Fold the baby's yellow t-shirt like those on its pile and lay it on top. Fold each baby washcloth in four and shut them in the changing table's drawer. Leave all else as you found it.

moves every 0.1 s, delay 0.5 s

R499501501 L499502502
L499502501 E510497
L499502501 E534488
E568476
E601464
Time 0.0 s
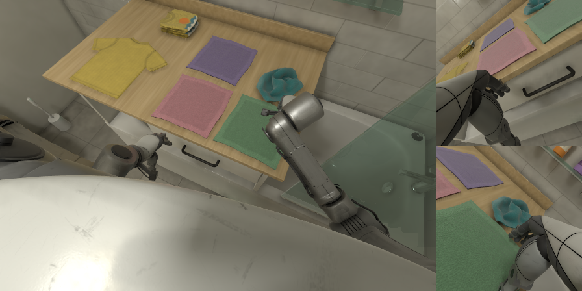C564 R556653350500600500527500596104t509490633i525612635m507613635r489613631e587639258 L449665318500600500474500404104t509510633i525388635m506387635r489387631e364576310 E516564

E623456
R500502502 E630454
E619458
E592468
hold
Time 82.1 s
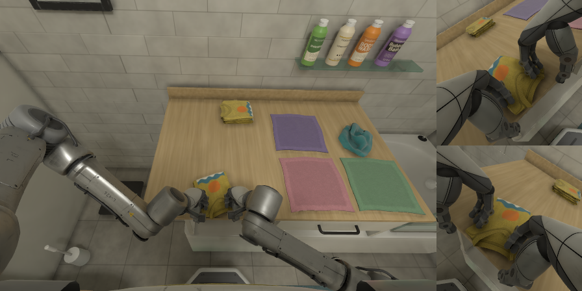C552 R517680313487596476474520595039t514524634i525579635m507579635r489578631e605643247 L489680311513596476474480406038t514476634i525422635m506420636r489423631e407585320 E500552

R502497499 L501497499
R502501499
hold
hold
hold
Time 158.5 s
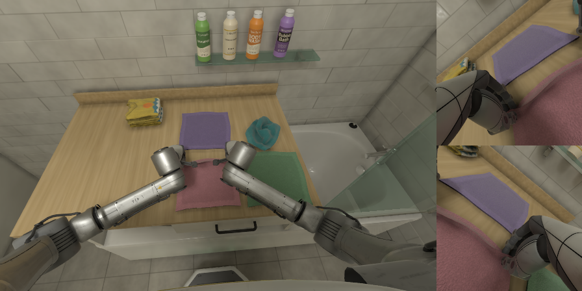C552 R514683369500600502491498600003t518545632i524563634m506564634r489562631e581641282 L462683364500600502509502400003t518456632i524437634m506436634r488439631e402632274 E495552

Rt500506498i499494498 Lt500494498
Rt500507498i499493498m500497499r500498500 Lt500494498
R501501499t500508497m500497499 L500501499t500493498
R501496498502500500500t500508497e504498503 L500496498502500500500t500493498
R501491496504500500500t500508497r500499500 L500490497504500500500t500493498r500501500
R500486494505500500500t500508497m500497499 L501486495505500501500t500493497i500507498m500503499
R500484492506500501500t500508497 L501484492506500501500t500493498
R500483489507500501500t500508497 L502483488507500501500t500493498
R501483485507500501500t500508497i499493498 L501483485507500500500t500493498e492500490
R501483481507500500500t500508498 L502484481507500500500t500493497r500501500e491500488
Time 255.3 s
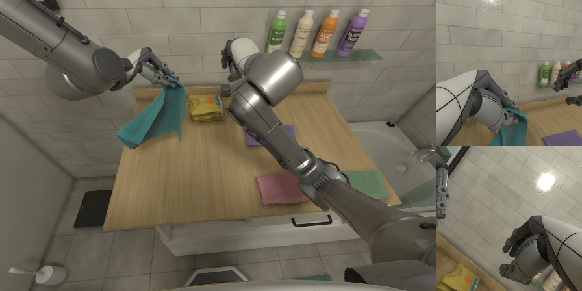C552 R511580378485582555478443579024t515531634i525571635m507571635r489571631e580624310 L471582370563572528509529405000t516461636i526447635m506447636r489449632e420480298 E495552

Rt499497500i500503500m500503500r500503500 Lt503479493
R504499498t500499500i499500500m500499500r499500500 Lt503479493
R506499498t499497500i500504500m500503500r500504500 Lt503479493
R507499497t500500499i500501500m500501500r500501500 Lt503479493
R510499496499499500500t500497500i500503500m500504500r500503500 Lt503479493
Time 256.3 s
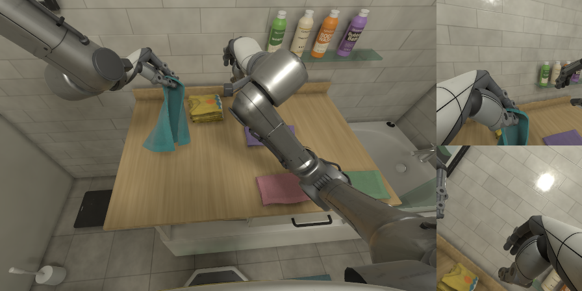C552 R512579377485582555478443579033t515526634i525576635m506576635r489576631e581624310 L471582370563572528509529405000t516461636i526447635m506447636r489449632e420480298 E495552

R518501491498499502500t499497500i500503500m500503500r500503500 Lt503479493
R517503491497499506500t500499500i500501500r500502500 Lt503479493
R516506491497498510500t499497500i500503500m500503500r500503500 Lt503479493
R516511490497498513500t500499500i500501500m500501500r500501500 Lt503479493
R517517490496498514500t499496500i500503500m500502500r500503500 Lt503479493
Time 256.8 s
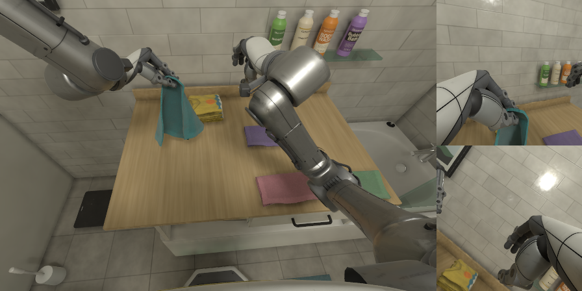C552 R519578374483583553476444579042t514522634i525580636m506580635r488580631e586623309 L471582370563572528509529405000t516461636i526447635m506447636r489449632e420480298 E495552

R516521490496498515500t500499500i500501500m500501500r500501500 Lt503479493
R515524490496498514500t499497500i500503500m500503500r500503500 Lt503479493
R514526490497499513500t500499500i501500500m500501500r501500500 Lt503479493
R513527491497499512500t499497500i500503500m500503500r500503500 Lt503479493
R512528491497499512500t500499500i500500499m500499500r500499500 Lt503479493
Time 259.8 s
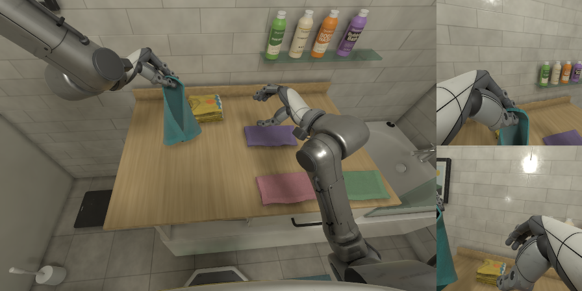C552 R534600361441570540497448586059t512513634i525588635m507588635r489589631e595645264 L471582370563572528509529405000t516461636i526447635m506447636r489449632e420481298 E495552

Lt503479493
Lt503479493
Lt503479493
Lt503479493
Lt503479493
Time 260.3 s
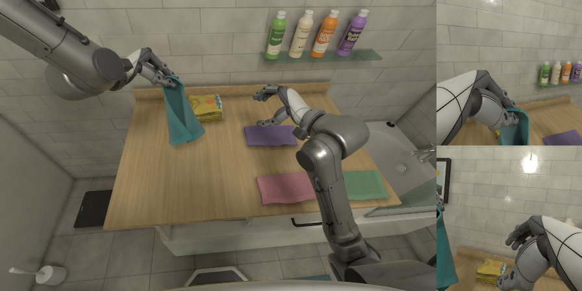C552 R534600361441570540497448586059t512513634i525588635m507588635r489589631e595645264 L471582370563572528509529405000t516461636i526447635m506447636r489449632e420481298 E495552

Lt503479493
Lt503479493
Lt503479493
Lt503479493
Lt503479493
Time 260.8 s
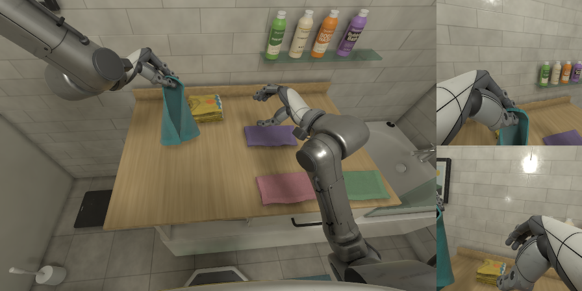C552 R534600361441570540497448586059t512513634i525588635m507588635r489589631e595645264 L471582370563572528509529405000t516461636i526447635m506447636r489449632e420481298 E495552

Lt503479493
Lt503479493
Lt503479493
Lt503479493
Lt503479493
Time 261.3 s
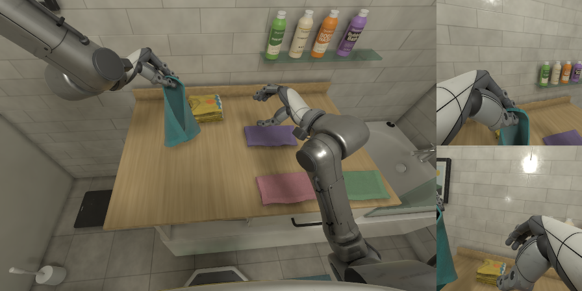C552 R534600361441570540497448586059t512513634i525588635m507588635r489589631e595645264 L471582370563572528509529405000t516461636i526447635m506447636r489449632e420481298 E495552

Lt503479493
Lt503479493
Lt503479493
Lt503479493
Lt503479493
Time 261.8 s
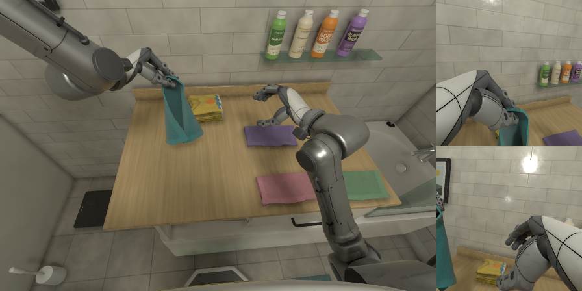C552 R534600361441570540497448586059t512513634i525588635m507588635r489589631e595645264 L471582370563572528509529405000t516461636i526447635m506447636r489449632e420481298 E495552

Lt503479493
Lt503479493
Lt503479493
Lt503479493
Lt503479493
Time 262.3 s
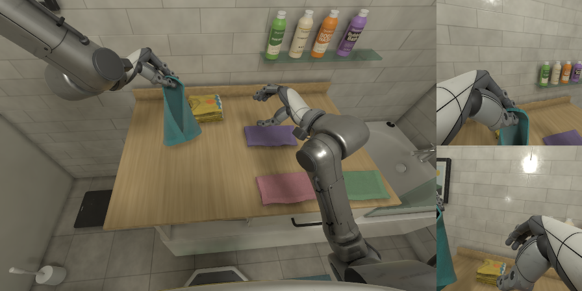C552 R534600361441570540497448586059t512513634i525588635m507588635r489589631e595645264 L471582370563572528509529405000t516461636i526447635m506447636r489449632e420481298 E495552

Lt503479493
Lt503479493
Lt503479493
Lt503479493
Lt503479493
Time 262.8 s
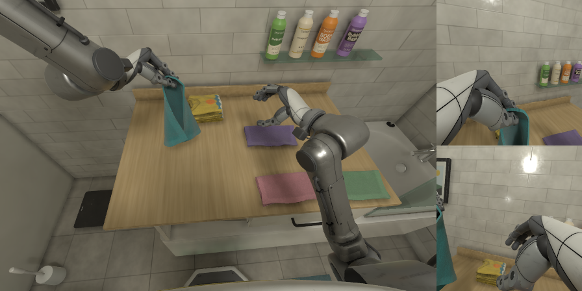C552 R534600361441570540497448586059t512513634i525588635m507588635r489589631e595645264 L471582370563572528509529405000t516461636i526447635m506447636r489449632e420481298 E495552

Lt503479493
Lt503479493
Lt503479493
Lt503479493
Lt503479493
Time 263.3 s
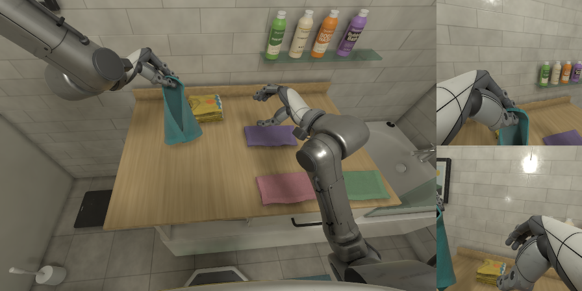C552 R534600361441570540497448586059t512513634i525588635m507588635r489589631e595645264 L471582370563572528509529405000t516461636i526447635m506447636r489449632e420481298 E495552

Lt503479493
Lt503479493
Lt503479493
Lt503479493
Lt503479493
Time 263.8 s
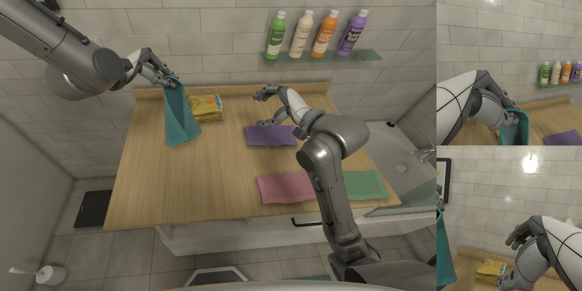C552 R534600361441570540497448586059t512513634i525588635m507588635r489589631e595645264 L471582370563572528509529405000t516461636i526447635m506447636r489449632e420481298 E495552

Lt503479493
Lt503479493
Lt503479493
Lt503479493
Lt503479493
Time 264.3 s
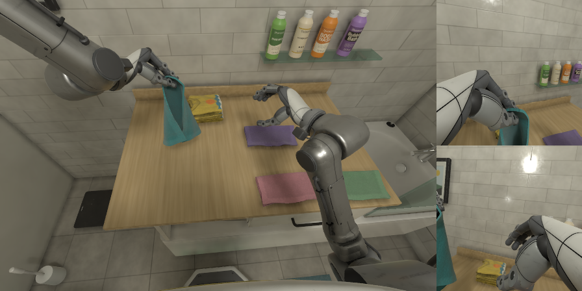C552 R534600361441570540497448586059t512513634i525588635m507588635r489589631e595645264 L471582370563572528509529405000t516461636i526447635m506447636r489449632e420481298 E495552

Lt503479493
Lt503479493
Lt503479493
Lt503479493
Lt503479493
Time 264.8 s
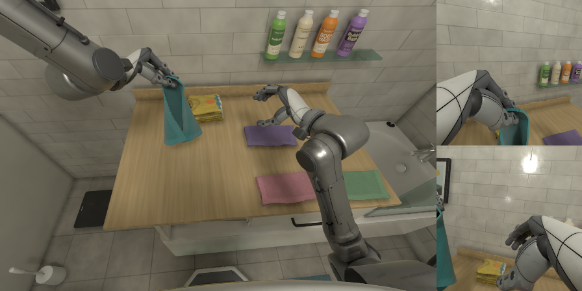C552 R534600361441570540497448586059t512513634i525588635m507588635r489589631e595645264 L471582370563572528509529405000t516461636i526447635m506447636r489449632e420481298 E495552

Lt503479493
Lt503479493
Lt503479493
Lt503479493
Lt503479493
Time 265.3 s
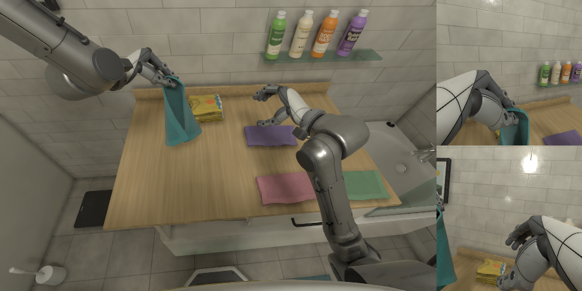C552 R534600361441570540497448586059t512513634i525588635m507588635r489589631e595645264 L471582370563572528509529405000t516461636i526447635m506447636r489449632e420481298 E495552

Lt503479493
Lt503479493
Lt503479493
Lt503479493
Lt503479493
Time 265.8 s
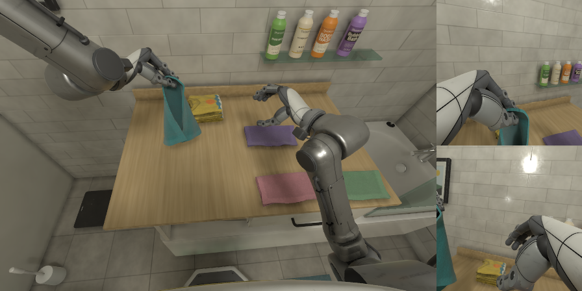C552 R534600361441570540497448586059t512513634i525588635m507588635r489589631e595645264 L471582370563572528509529405000t516461636i526447635m506447636r489449632e420481298 E495552

Lt503479493
Lt503479493
Lt503479493
Lt503479493
Lt503479493
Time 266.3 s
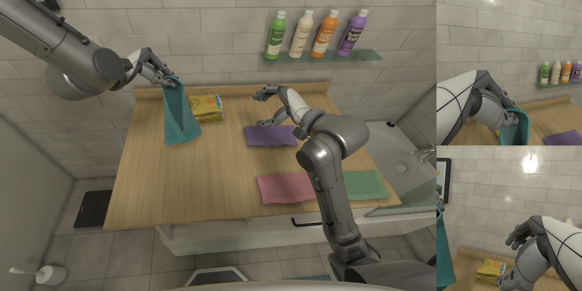C552 R534600361441570540497448586059t512513634i525588635m507588635r489589631e595645264 L471582370563572528509529405000t516461636i526447635m506447636r489449632e420481298 E495552

Lt503479493
Lt503479493
Lt503479493
Lt503479493
Lt503479493
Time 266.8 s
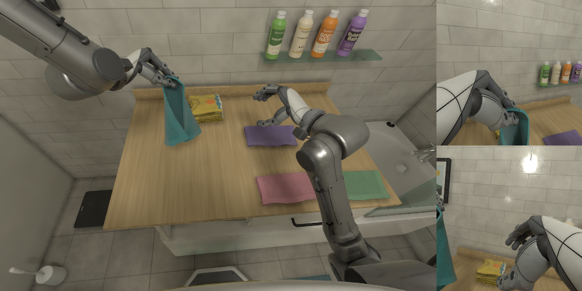C552 R534600361441570540497448586059t512513634i525588635m507588635r489589631e595645264 L471582370563572528509529405000t516461636i526447635m506447636r489449632e420481298 E495552

Lt503479493
Lt503479493
Lt503479493
Lt503479493
Lt503479493
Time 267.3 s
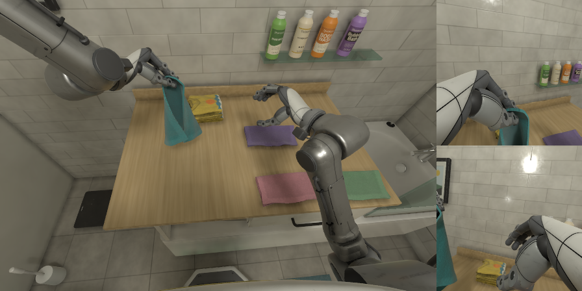C552 R534600361441570540497448586059t512513634i525588635m507588635r489589631e595645264 L471582370563572528509529405000t516461636i526447635m506447636r489449632e420481298 E495552

Lt503479493
Lt503479493
Lt503479493
Lt503479493
Lt503479493
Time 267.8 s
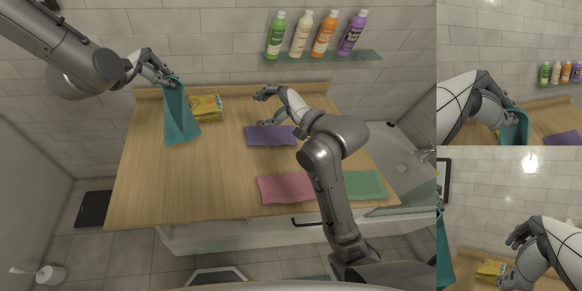C552 R534600361441570540497448586059t512513634i525588635m507588635r489589631e595645264 L471582370563572528509529405000t516461636i526447635m506447636r489449632e420481298 E495552

Lt503479493
Lt503479493
Lt503479493
Lt503479493
L505499500500501500500t503479493
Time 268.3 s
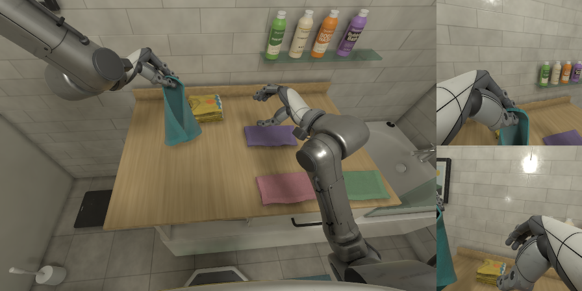C552 R534600361441570540497448586059t512513634i525588635m507588635r489589631e595645264 L471582370563572528509529405000t516461636i526447635m506447636r489449632e420481298 E495552

L509498501500503499500t503479493e472509493
L514495503500507498500t503479493e472509494
L518492504500511498500t503479493e470510494
L519490504499513498500t503479493e465512493
L519490503499514497500t503479493e458517492
L516489501499515496500t503479493e451522491
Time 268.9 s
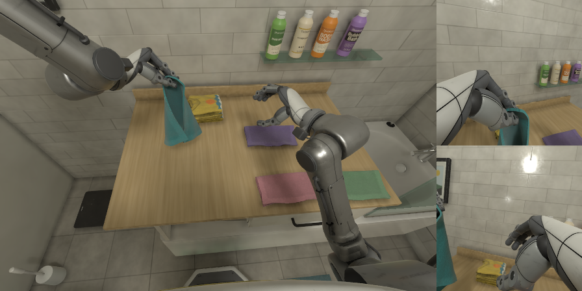C552 R534600361441570540497448586059t512513634i525588635m507588635r489589631e595645264 L471582370564572527508529405000t516461636i526447635m506447636r489449632e420481298 E495552

L512490499499515496500t503479493e443528490
L508491498498515496500t503479493e437534489
L504494497498513496500t503479493e434541488
L500496496498511496500t503479493e434544486
L496499496499508496500t503479493e438545485
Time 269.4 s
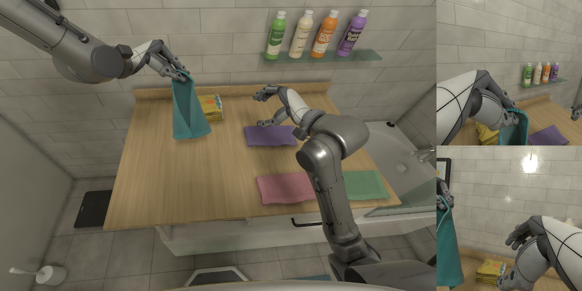C552 R534600361441570540497448586059t512513634i525588635m507588635r489589631e594645264 L479578371571570513490528404000t516461636i526447635m506447636r489449632e418482299 E495552

L493501496499506496500t503479493e445544485
L492503497499504497500t503479493e451541484
L491504498499503497500t503479493e458537484
L491505499t503479493e465533485
L492506498500501498500t503479493e472527486
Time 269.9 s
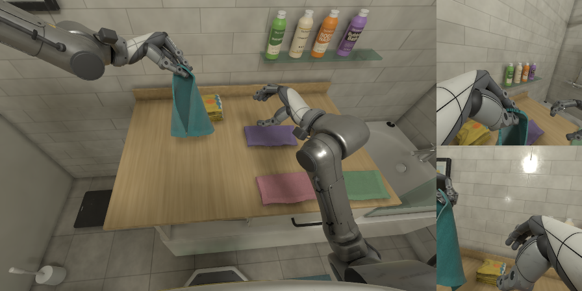C552 R534600360441570540497448586059t512513634i525588635m507588635r489589631e595645264 L480574370575565494470525408000t516461636i525447635m506448636r489449632e403492297 E495552

L494505499500500498500t503479493e479519487
L497505499t503479493e486511489
L501503499t503479493e491505491
L504501499500500499500t503479493
L504501499t503479493
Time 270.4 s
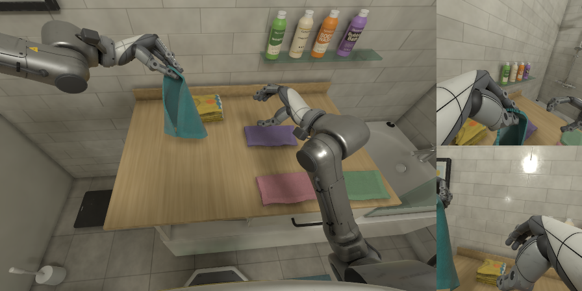C552 R534600360441570540497448586059t512513634i525588635m507588635r489589631e595645264 L474576369577562487465524409000t516461636i525447635m506448636r489449632e385509294 E495552

Lt503479493
Lt503479493
Lt503479493
Lt503479493
L503501499501499500500t503479493
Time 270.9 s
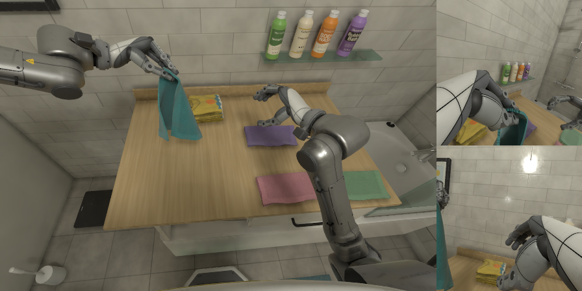C552 R534600360441570540497448586059t512513634i525588635m507588635r489589631e595645264 L472577369578561486465524409000t516461636i525447635m506448636r489449632e381515292 E495552

Lt503479493
L503502499t503479493
Lt503479493
Lt503479493
Lt503479493
